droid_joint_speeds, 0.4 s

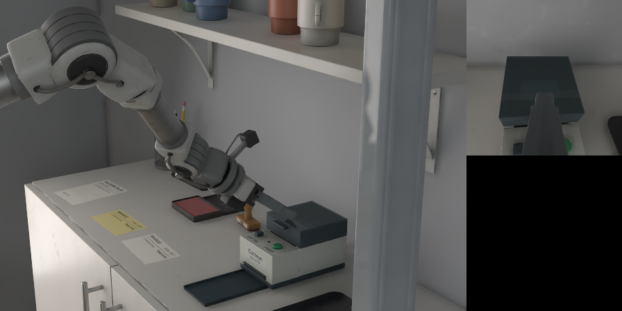R joints 115 61 38 92 41 -34 119, -1 -726 978, -11 -80 -59, -99 14 0, 0. Torso joints 379. Camera -1090 57 1532, 81 -49 -31, -52 -85 -1

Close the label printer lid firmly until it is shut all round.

[0.04, -0.22, 0.02, 0.15, 0.14, 0.04, -0.03, 0.81, 0.000]
